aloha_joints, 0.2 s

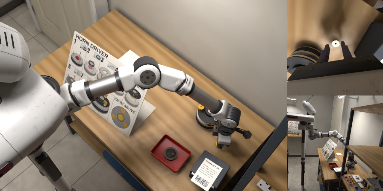R joints 28 108 146 62 40 57 -10, 702 -453 839, 1 0 -100, -81 -58 -1, 37. Torso joints 674. Base. Camera 62 -655 2195, 36 37 -85, 70 -72 -1
[0.483, 1.886, 2.549, 1.084, 0.701, 0.986, -0.173, 0.33, 0.674, 0.000, 0.000, 0.000]

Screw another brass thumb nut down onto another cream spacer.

[0.482, 1.874, 2.547, 1.093, 0.721, 0.964, -0.189, 0.33, 0.674, 0.000, 0.000, 0.000]
